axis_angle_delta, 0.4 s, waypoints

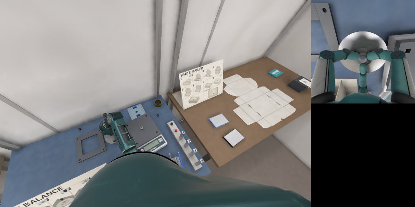R 483 151 58, 1 1 -100, -37 -93 -1, 24, tips 0 -21 136, 17 10 136, -17 10 135. Base. Camera 101 -21 839, 56 -18 -81, -30 -95 0

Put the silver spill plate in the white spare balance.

position: -1.2 -8.2 5.0; rotation: 0.10 0.07 0.99 2.6; gripper: 0.9; thumb: 0.0 1.1 -0.6; index: -1.6 -0.9 -1.2; middle: 1.5 -0.8 -1.1
base: 0.0 0.0 0.0
